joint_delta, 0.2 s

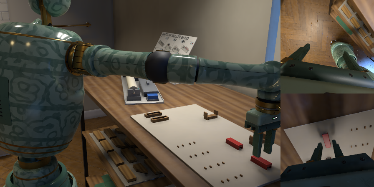R joints 83 102 -82 42 -110 103 25, 194 -817 53, 0 0 -100, -89 46 0, 33. L joints 112 90 -81 132 147 -128 89, 361 381 128, 0 0 -100, 0 -100 0, 110. Torso joints 206. Base. Camera -577 -955 442, 77 56 -30, 58 -81 -1

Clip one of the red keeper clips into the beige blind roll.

R508496474496521482505500 L500499500500500500501500 B500500500
